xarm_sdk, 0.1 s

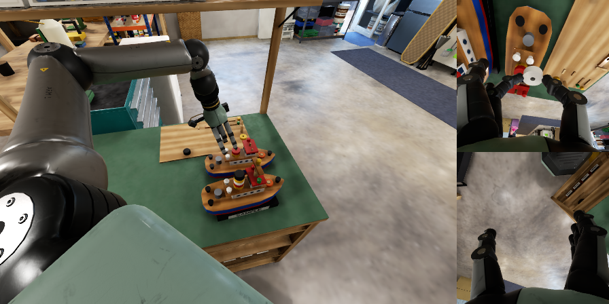R 379 -395 1179, 0 1 -100, 0 100 1, 126, tips 0 -75 145, 23 74 147, 0 74 147, -23 74 147. L 539 344 1030, 16 -14 -98, 57 82 -3, 30, tips 0 24 145, 23 -78 145, 0 -23 147, -23 -78 145. Base. Head 33 48. Camera 120 43 1511, 56 36 -75, 54 -84 0
right.set_servo_cartesian([379.2, -395.2, 1179.4, 179.7, 0.0, -179.9])
right.set_gripper_position(850)
right.move_thumb(0.0, -75.3, 145.1)
right.move_index(23.0, 73.7, 146.7)
right.move_middle(0.0, 73.7, 146.7)
right.move_ring(-23.0, 73.7, 146.7)
left.set_servo_cartesian([538.9, 343.9, 1029.6, -178.3, 12.1, 145.4])
left.set_gripper_position(201)
left.move_thumb(0.0, 24.4, 144.9)
left.move_index(23.0, -77.8, 144.8)
left.move_middle(0.0, -23.0, 146.6)
left.move_ring(-23.0, -78.0, 144.7)
base.move(0.0, 0.0, 0.0)
head.move(32.8, 48.2)

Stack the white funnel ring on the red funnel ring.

right.set_servo_cartesian([379.0, -395.4, 1179.4, 179.7, 0.0, -179.9])
right.move_index(23.0, 73.6, 146.8)
right.move_middle(0.0, 73.6, 146.8)
right.move_ring(-23.0, 73.6, 146.8)
left.set_servo_cartesian([551.3, 306.0, 1037.8, -178.2, 12.3, 142.7])
left.set_gripper_position(100)
left.move_thumb(0.0, 14.4, 141.6)
left.move_index(23.0, -77.9, 144.7)
left.move_middle(0.0, -5.4, 140.7)
left.move_ring(-23.0, -78.0, 144.6)
